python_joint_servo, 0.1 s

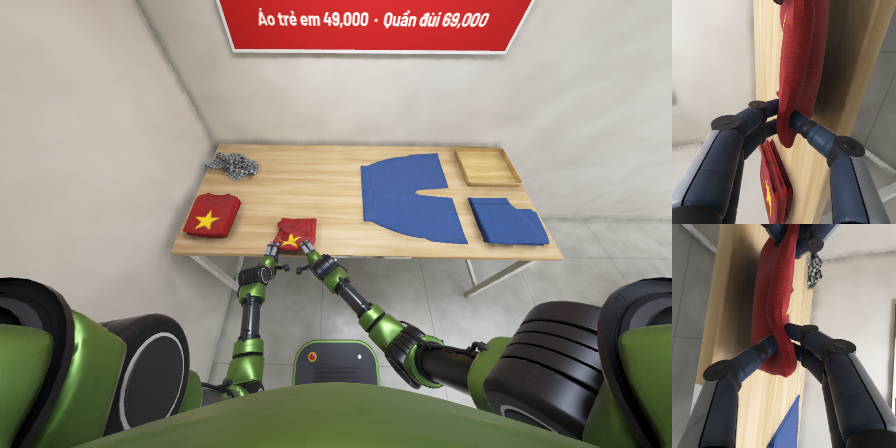R joints -41 3 79 -5 -52 10, 535 135 886, 79 51 -34, 28 18 94, 2, tips 0 -12 146, 12 7 147, -12 7 148. L joints 10 -15 97 9 -53 -19, 531 252 883, 93 -8 -35, -35 3 -94, 3, tips 0 12 145, 12 -8 148, -12 -8 147. Torso joints 746. Base. Head 0 57. Camera 102 1 1738, 54 0 -84, 0 -100 0
right.servo_j([-0.711, 0.054, 1.373, -0.094, -0.906, 0.180])
right.gripper.move(0.002)
right.move_thumb(0.000, -0.012, 0.146)
right.move_index(0.012, 0.007, 0.147)
right.move_middle(-0.012, 0.007, 0.148)
left.servo_j([0.176, -0.268, 1.688, 0.164, -0.922, -0.329])
left.gripper.move(0.003)
left.move_thumb(0.000, 0.012, 0.145)
left.move_index(0.012, -0.008, 0.148)
left.move_middle(-0.012, -0.008, 0.147)
torso.move(0.746)
base.move(0.000, 0.000, 0.000)
head.move(0.000, 1.001)

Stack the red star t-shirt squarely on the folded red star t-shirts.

right.servo_j([-0.672, 0.098, 1.446, -0.060, -1.051, 0.118])
right.gripper.move(0.000)
right.move_thumb(0.000, 0.021, 0.125)
right.move_index(0.012, -0.020, 0.132)
right.move_middle(-0.012, -0.022, 0.131)
left.servo_j([0.167, -0.214, 1.764, 0.149, -1.078, -0.310])
left.gripper.move(0.000)
left.move_thumb(0.000, -0.019, 0.126)
left.move_index(0.012, 0.020, 0.131)
left.move_middle(-0.012, 0.018, 0.132)
